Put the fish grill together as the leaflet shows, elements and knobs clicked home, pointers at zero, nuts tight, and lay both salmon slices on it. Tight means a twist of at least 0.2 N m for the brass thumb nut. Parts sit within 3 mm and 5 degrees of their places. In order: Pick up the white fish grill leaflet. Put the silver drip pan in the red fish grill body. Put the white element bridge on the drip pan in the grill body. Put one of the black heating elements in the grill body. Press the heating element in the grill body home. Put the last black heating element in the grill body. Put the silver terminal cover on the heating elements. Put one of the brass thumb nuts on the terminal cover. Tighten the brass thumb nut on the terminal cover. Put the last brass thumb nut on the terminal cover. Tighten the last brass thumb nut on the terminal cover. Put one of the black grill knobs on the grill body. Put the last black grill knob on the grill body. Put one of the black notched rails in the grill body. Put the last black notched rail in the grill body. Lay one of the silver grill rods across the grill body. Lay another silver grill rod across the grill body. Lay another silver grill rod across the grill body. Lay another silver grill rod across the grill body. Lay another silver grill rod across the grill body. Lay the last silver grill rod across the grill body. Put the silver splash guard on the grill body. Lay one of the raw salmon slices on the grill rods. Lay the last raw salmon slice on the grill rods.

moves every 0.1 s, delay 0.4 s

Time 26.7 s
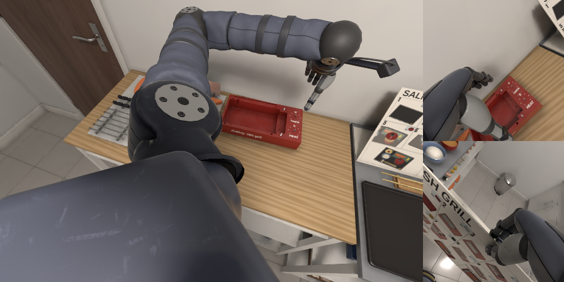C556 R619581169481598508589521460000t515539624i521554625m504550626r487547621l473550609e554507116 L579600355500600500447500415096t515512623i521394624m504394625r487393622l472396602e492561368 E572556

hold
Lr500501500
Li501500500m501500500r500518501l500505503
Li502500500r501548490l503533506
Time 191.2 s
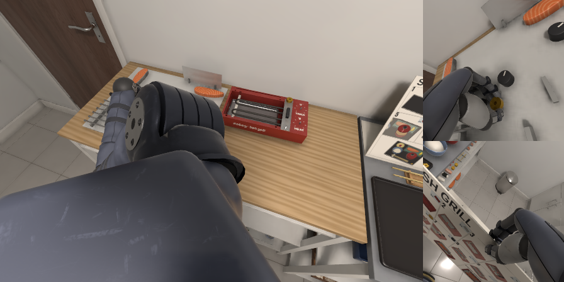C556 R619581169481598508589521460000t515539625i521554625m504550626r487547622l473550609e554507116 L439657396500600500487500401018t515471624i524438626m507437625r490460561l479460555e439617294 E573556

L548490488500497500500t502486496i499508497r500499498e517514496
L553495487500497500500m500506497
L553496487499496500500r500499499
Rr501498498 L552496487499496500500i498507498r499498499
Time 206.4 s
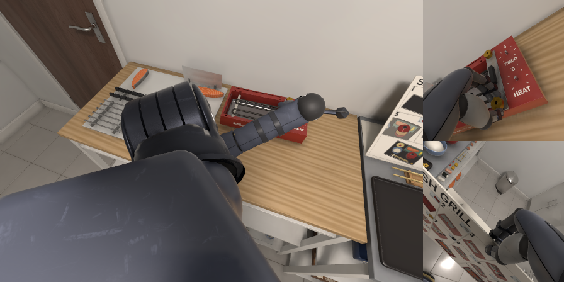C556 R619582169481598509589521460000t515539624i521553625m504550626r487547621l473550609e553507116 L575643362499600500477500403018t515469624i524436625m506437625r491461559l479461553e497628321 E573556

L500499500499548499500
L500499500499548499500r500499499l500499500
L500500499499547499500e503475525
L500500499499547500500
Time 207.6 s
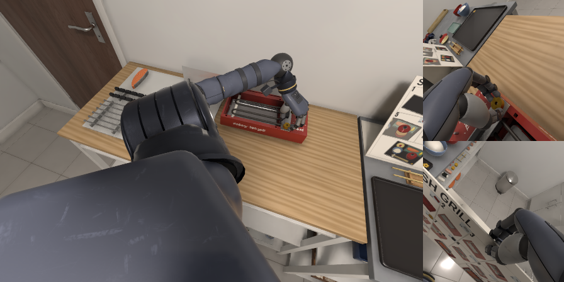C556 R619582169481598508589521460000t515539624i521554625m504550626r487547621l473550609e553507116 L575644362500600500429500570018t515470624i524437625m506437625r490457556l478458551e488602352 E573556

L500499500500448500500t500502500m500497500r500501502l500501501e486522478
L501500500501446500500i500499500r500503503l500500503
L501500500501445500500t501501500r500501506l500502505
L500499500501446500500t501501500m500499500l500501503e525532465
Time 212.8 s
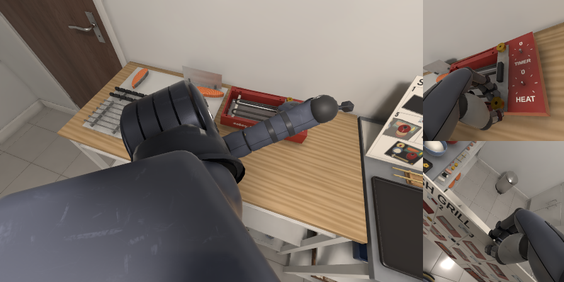C556 R619581169481598508589521460000t515539625i522553625m504550626r488548622l473550609e554507116 L575643361500600500516500401020t515470624i524435625m507436625r490460565l479461559e506627320 E573556

L500500500499548499500r500500497l500500498
Rt501515494i499492496r499500500 L500500500500548499500l500500498
R500499500 L500499500500548499500r500499498l500500498
L499499500499548499500
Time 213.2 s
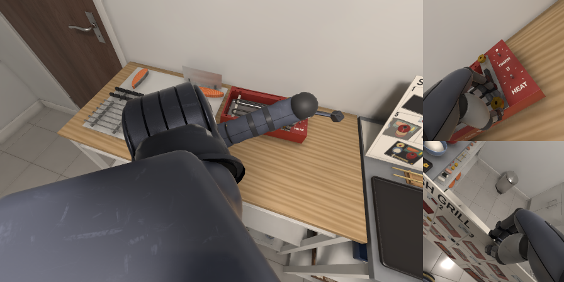C556 R619581169481598509589521460000t515539625i522553625m504550626r488548622l473550609e554507116 L575644362499600500461500408018t516469624i524436625m506437624r490460561l479461556e491624328 E573556

L500500500499548499500
L500500499499548499500t500489497r499499499l500499499e503473524
L500499499499548500500
L500499500499547500500
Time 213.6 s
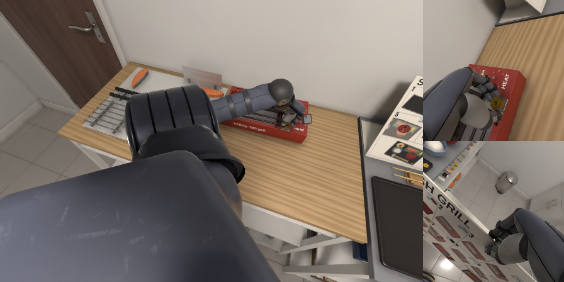C556 R619581169481598509589521460000t516539624i522553625m504550626r487548622l473550609e554507116 L575644362499600501410499457018t515469624i524436625m506437624r490460558l479460553e476613340 E573556

Rt500515495r500498499 L500499500499548499500i499506499r500499499l500499499e533496508
Rt499515495r501497499 L500499499500537499500t501494498i500503499m500503499
L500499499500513499500t500499500i500501500m500501500r500500501l500501500
L499500499500488500500t500501500i500498500m500498500r500501501l500501501
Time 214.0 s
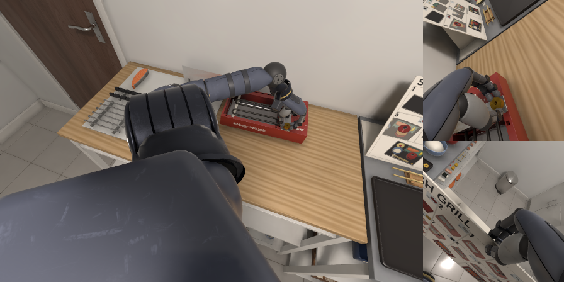C556 R619581169481598508589521460000t516539624i522553625m504550626r487548622l473550609e554507116 L575644362499600500404499529018t514470624i524436625m506437624r490459557l478459552e477601351 E573556

L499500500500468500500t499502500i500497500m500496500
L499500500500457500500t500502500i500496500m500496500
L499499500500453500500i500498500e472506490
L500499500501453500500t501502500i500499500m500498500r500500502l501500502
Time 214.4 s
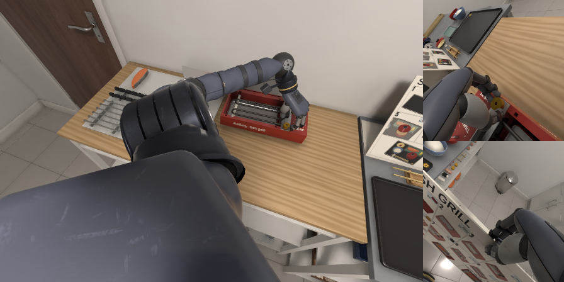C556 R619581169481598508589521460000t515539625i522553625m504550626r487547622l473550609e553507116 L575643361500600500429500570019t515471624i524437625m506437624r490458556l478459551e486600354 E573556

L501500500501453500500e491520481
L501500500501453499500i500499500r500500503
L500500500501453499500r500501504l500500503
L500499500500452500500m500499501r500501505
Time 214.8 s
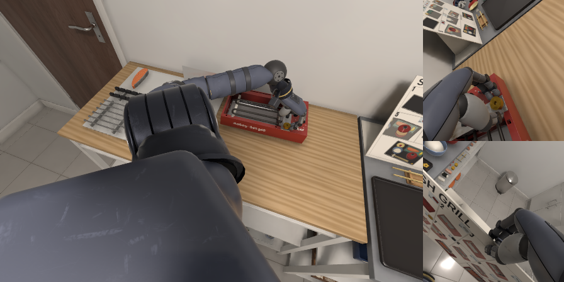C556 R619581169481598508589521460000t515539625i522553625m504550626r488547622l473550609e554507116 L575644362499600499402499520026t514473624i524433625m506433625r490459557l478459552e475601351 E573556

L501499500500452501500i500499501r500501504l500500503
L501500500501453501500
L500500501501453501500t500501500i500499500r500500502
L500500500501453501500t500496501i500506500m500505500l501501502
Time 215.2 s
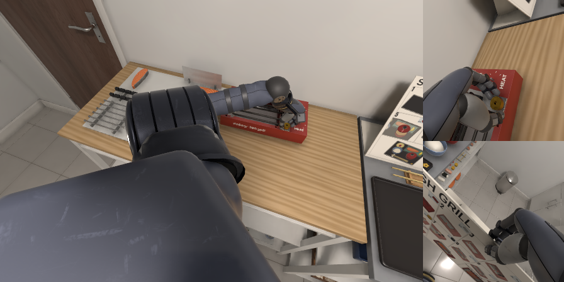C556 R619582169481598509589521460000t515539625i522553625m504550626r488547622l473550609e554507116 L575644361500600500413500451028t515475624i524432625m506432624r490459561l478459555e475612342 E573556

L500499499500453501500
L500499499500462501500t500496500m500505500
L501500499500480502500t500494500i500507500m500505500
L500500500t500499500i500502500m500505500
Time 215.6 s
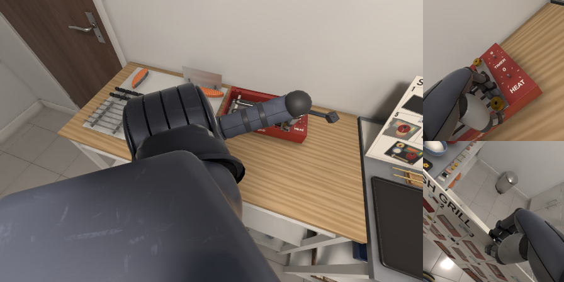C556 R619582169481598508589521460000t515539625i522553625m504550626r488547622l473550609e553507116 L575644362501600499467500405029t515475624i524431626m506431625r490460565l478459557e490623330 E573556

Lt501495499i499504499m500502499
Lt502489497i498505498m500504498r500499498l500500498
L500500500500510500500t502484495i498508497m499506497r500500497
L500500500500529500500r500500497l501500497e470498515
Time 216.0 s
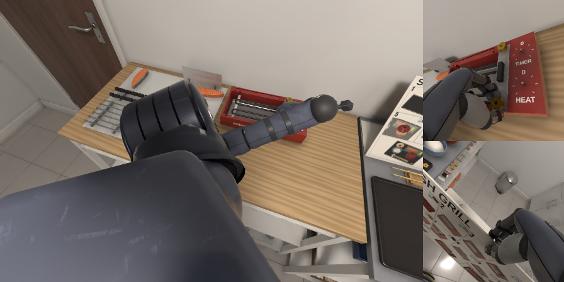C556 R619582169481598508589521460000t515539625i522553625m504550626r488547622l473550609e553507116 L575644362500600500520500402020t514471625i524437626m506436626r490460566l479460559e506626322 E573556

L499500500500543499500m500506497r500500497
L499500500500548499500r500500497l501500498
L499500500500549500500i499509497r500500497l500500498
L500500500500549500500e458475529
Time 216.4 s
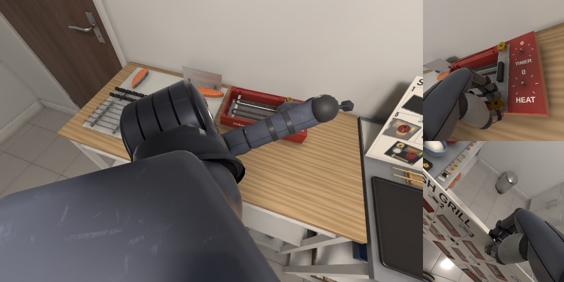C556 R619582169481598509589521460000t515539625i522553625m504550626r488547622l473550609e553507116 L575644362500600500514500401018t514470625i524437626m506437625r490460564l479460558e505626323 E573556

L500500500499548499500t500487496r500500497l500500498
L500500499499548499500
L500500499499549499500r500499497l500499498
L499500500499549499500e492466527
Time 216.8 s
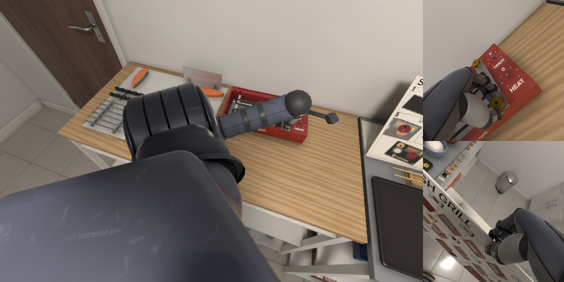C556 R619581169481598508589521460000t515539625i522553625m504550626r488547622l473550609e554507116 L575644361499600500440500420017t515469624i524437626m506438625r490460561l479460555e481618336 E573556

L499499500499548499500
L500499499500548500500t503487496r499499499l500499499e516483516
L500499500500548500500
L500499500499549499500
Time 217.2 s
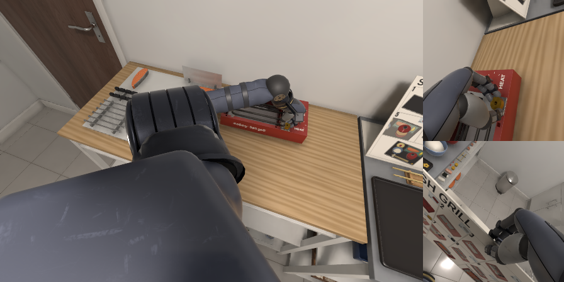C556 R619581169481598509589521460000t515539625i522553625m504550626r488547622l473550609e554507116 L575644361499600500404499473018t514470624i524437625m506437625r490460558l479460553e473606346 E573556

L499499499499538499500t501492498i499504499m500503499
L499499499499513500500t499499500i500501500m500501500
L499499499500488500500t499501500i500499500m500498500
L499500499501468500500t499502500i500497500m500497500
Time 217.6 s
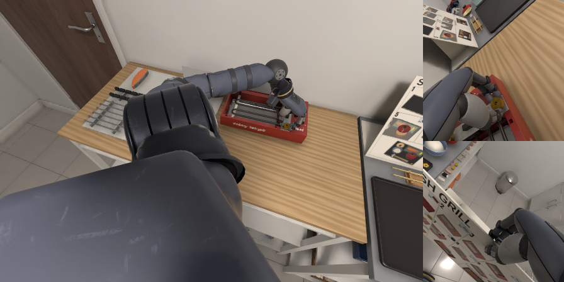C556 R619582169481598508589521460000t515539625i522553625m504550626r488547622l473550609e553507116 L575644362499600501411499545018t514470624i524437625m506438625r490459557l478459551e479598354 E573556

L499500499500457500500t500503500i500496500m500496500e468502494
L499499500500453500500t501504500i500495500m500495500r500500502l500501501
L500500501500452500500t501503500m500496500r500500504l500500503e480510488
L501500500500453500500m500497500r500501503l500501503
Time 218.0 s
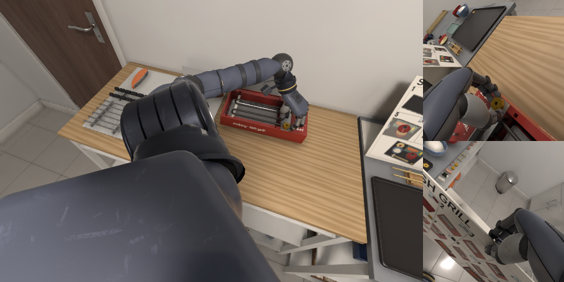C556 R619582169481598508589521460000t515539625i522553625m504550626r488547622l473550609e553507116 L575644362500600500423500564020t514472625i524437626m506437625r490459556l478458551e484598355 E573556

L501500500501453500500t501500500m500499500r500501506l501503504e502530477
Rt499516494m501494497r500499500 L500499500501452500500l501502505
L500499500501452500500m500501500r500500504
L501500500501452500500r500500502l500499503
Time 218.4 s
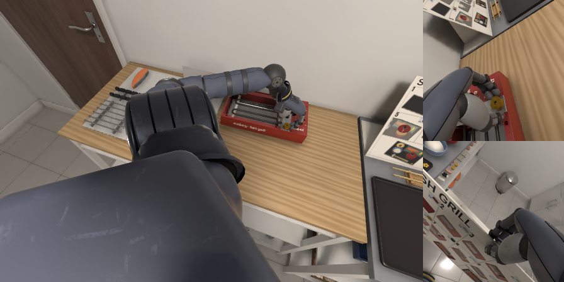C556 R619581169481598509589521460000t515539625i522553625m504550626r488547622l473550609e554507116 L575644362499600500400499501030t514476625i524432626m506431625r490459558l478459552e473600351 E573556

L501500500500452500500r500500502
L501500500500453501500
L500500500500453502500t500495500i500506500m500505500
L500500499500452501500
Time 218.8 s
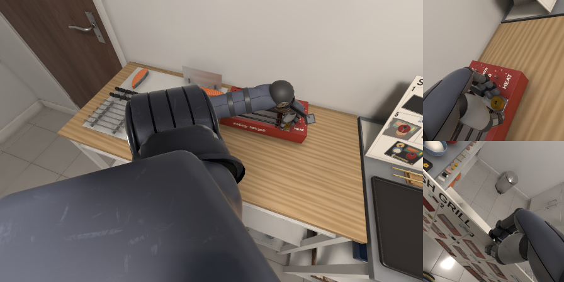C556 R619581169481598508589521460000t516539625i522553625m505550626r487547622l473550609e554507116 L575644362500600500430500428030t515476624i524431626m506430625r490460564l479461558e481617338 E573556

L501500498500462501500t500495500i500506500m500505500e541504484
L501500498500481502500t501500500i500506500m500505500
Li500501500m500505500
Lt501495499i499503499m500502499
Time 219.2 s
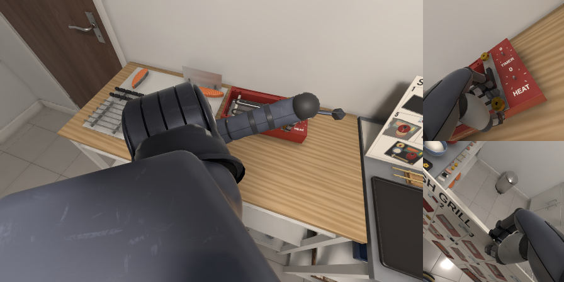C556 R619581169481598508589521460000t516539625i522553625m505550626r487547622l473550609e553507116 L575644362501600500486500401028t515475625i524432626m506432625r490460566l478460560e495623329 E573556

Lt501488497i499504498m500503498r500500498l501500498
L500500499500509500500t501483495i499507497m499505497r500500497
L500500500500529500500t500487496i499506498m499505498l501500497
L499500501500544500500t500491498m500504499r500500497
